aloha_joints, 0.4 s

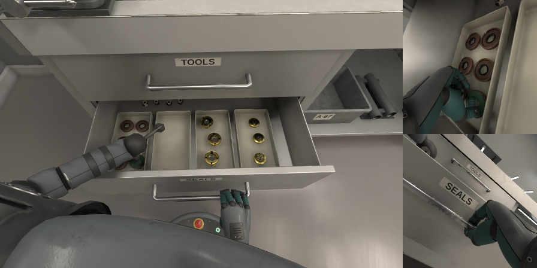R joints -39 20 -40 99 37 40 -41, 239 -14 96, 72 26 -64, 60 23 77, 0, tips 14 41 123, 18 50 123, 7 46 123, -12 49 121, -29 57 109. L joints -1 46 -36 100 8 -88 100, 292 337 8, -21 -2 -98, -41 -91 11, 12, tips 18 -28 106, 18 -66 108, 6 -44 74, -10 -40 66, -21 -39 60. Torso joints 562. Camera 114 18 685, 46 13 -88, 27 -96 0
[-0.021, 0.806, -0.622, 1.745, 0.141, -1.529, 1.753, 0.12, 0.018, -0.028, 0.106, 0.018, -0.066, 0.108, 0.006, -0.044, 0.074, -0.010, -0.040, 0.066, -0.021, -0.039, 0.060, -0.673, 0.353, -0.701, 1.735, 0.646, 0.694, -0.724, 0.00, 0.014, 0.041, 0.123, 0.018, 0.050, 0.123, 0.007, 0.046, 0.123, -0.012, 0.049, 0.121, -0.029, 0.057, 0.109, 0.562]

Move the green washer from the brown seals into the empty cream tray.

[-0.018, 0.815, -0.614, 1.738, 0.150, -1.520, 1.744, 0.12, 0.018, -0.028, 0.106, 0.018, -0.065, 0.108, 0.006, -0.043, 0.074, -0.010, -0.040, 0.066, -0.021, -0.039, 0.060, -0.678, 0.348, -0.700, 1.744, 0.648, 0.696, -0.725, 0.00, 0.017, 0.079, 0.101, 0.019, 0.034, 0.115, 0.005, 0.039, 0.118, -0.011, 0.045, 0.119, -0.026, 0.052, 0.108, 0.562]
